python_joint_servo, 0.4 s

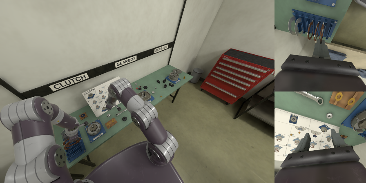R joints -15 50 13 89 -18 1 -7, 583 -47 170, 44 11 -89, -60 78 -20, 69. L joints 1 39 11 117 106 -23 -8, 420 277 178, 9 38 -92, -98 -15 -15, 3. Torso joints 830. Base. Camera 16 -36 899, 61 -32 -72, -47 -88 0
right.servo_j([-0.267, 0.865, 0.220, 1.557, -0.308, 0.023, -0.129])
right.gripper.move(0.069)
left.servo_j([0.010, 0.685, 0.194, 2.045, 1.845, -0.402, -0.147])
left.gripper.move(0.003)
torso.move(0.830)
base.move(0.000, 0.000, 0.000)

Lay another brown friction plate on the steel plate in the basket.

right.servo_j([-0.267, 0.871, 0.209, 1.562, -0.302, 0.023, -0.136])
left.servo_j([-0.118, 0.420, 0.560, 2.038, 1.066, -0.459, 0.776])
left.gripper.move(0.000)
